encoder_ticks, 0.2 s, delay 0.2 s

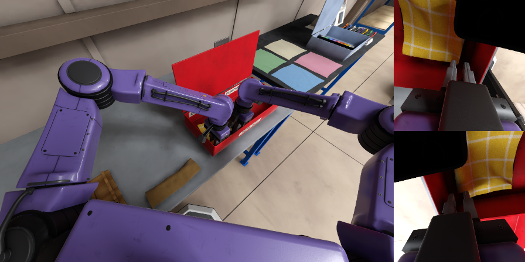R joints 105 29 65 90 -47 -85 -57, 519 -99 68, -6 6 -100, 69 72 0, 20. L joints 109 14 66 100 -53 -79 59, 437 -20 68, 3 -2 -100, -69 -72 0, 16. Torso joints 746. Base. Head 9 56. Camera 120 11 600, 55 8 -83, 15 -99 0
3240,2379,2789,3076,1518,1076,1402,20,3287,2204,2795,3189,1440,1154,2715,16,746,0,0,2048,2147,2686

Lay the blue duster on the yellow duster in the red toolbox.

3282,2381,2798,3077,1569,1033,1414,20,3327,2215,2818,3192,1497,1113,2714,16,747,0,0,2048,2147,2684
